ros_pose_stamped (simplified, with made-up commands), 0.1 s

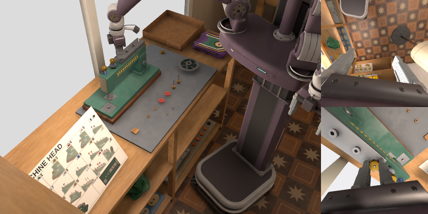R 480 -492 258, 1 -1 -100, 32 95 -1, 24. L 294 359 432, 0 0 -100, 0 100 0, 94. Base. Camera 1072 623 1230, -41 -55 -73, -80 60 -1
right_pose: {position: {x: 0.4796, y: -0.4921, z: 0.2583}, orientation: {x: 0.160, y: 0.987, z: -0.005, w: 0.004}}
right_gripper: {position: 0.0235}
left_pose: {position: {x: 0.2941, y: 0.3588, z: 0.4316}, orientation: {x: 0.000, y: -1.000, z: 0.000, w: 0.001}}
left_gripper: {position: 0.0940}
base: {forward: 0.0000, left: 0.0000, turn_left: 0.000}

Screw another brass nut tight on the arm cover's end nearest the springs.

right_pose: {position: {x: 0.4792, y: -0.4917, z: 0.2572}, orientation: {x: 0.374, y: 0.927, z: -0.003, w: 0.006}}
right_gripper: {position: 0.0176}
left_pose: {position: {x: 0.2940, y: 0.3588, z: 0.4317}, orientation: {x: 0.000, y: -1.000, z: 0.000, w: 0.001}}
base: {forward: 0.0001, left: 0.0000, turn_left: 0.000}
